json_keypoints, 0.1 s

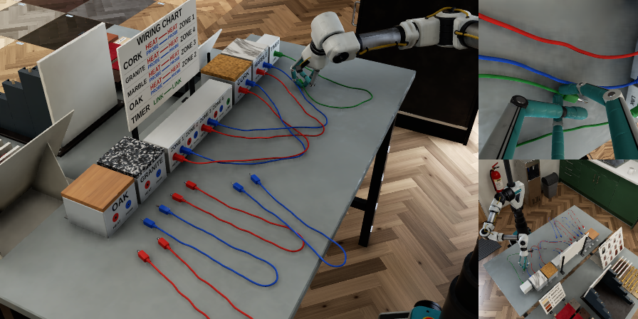R 632 -473 11, 27 -36 -89, 54 -71 46, 22, tips 0 37 173, 7 3 200, -7 3 199. Base. Camera 284 1056 936, 27 -73 -62, -94 -35 0
{"arm": {"points": [599.5, -429.7, 117.5, 621.1, -458.3, 1.1, 643.7, -488.3, 20.3], "thumb": [0.0, 37.1, 173.0], "index": [7.0, 3.5, 199.6], "middle": [-6.9, 3.2, 199.5]}, "base": [0.0, 0.0, 0.000]}

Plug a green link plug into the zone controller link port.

{"arm": {"points": [599.5, -429.7, 129.4, 620.1, -456.8, 12.0, 645.0, -489.4, 32.9], "thumb": [0.0, 37.3, 172.2], "index": [-10.3, 1.5, 193.0], "middle": [9.5, 2.2, 193.7]}, "base": [0.2, 0.0, 0.000]}
